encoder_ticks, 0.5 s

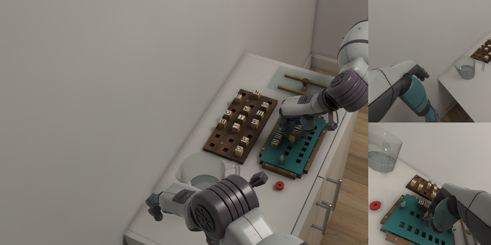R joints 124 31 -89 132 49 -93 92, 599 55 59, 5 1 -100, 99 14 5, 4, tips 21 40 153, 24 73 155, 9 55 79. L joints 90 109 -30 115 101 -71 16, 537 570 308, 0 1 -100, -100 0 0, 119, tips 22 14 152, 30 -130 154, 6 -130 154. Torso joints 277. Camera 138 923 1242, 48 -45 -75, -76 -64 -9
3461,2396,1034,3550,2602,990,3098,4,21,40,153,24,73,155,9,55,79,3067,3286,1705,3359,3199,1240,2225,119,22,14,152,30,-130,154,6,-130,154,277

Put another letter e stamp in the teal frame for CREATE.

3455,2396,1020,3550,2587,997,3104,0,22,48,151,25,64,152,9,55,79,3067,3286,1705,3360,3199,1240,2225,119,22,14,152,30,-130,154,6,-130,154,277
